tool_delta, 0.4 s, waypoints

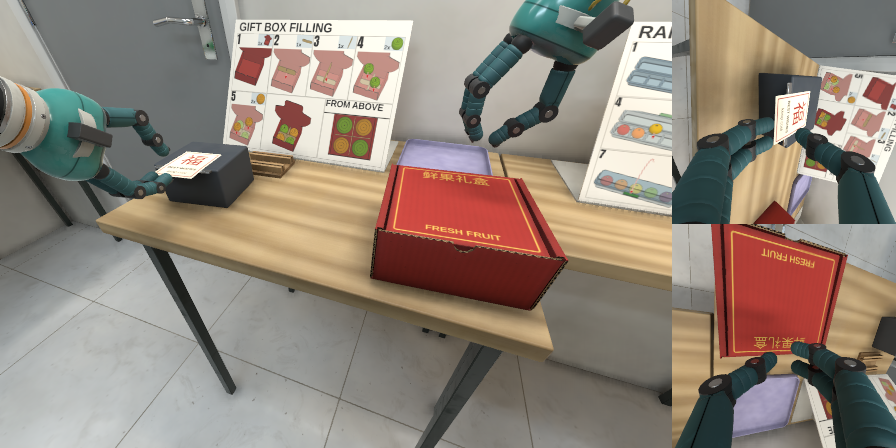R 192 115 347, -29 95 8, -95 -30 8, 14, tips 0 -16 145, 12 15 147, -12 15 146. L -257 170 366, 18 63 76, 11 -78 62, 23, tips 0 21 145, 12 -19 146, -12 -19 146. Base. Head 20 37. Camera 274, 0 61 80, 100 0 0

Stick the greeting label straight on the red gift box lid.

R500500499500500500501t500500500i500500500m500500500 L503494523499500500503t500501500i500498500m500498500 B500500500 E500499
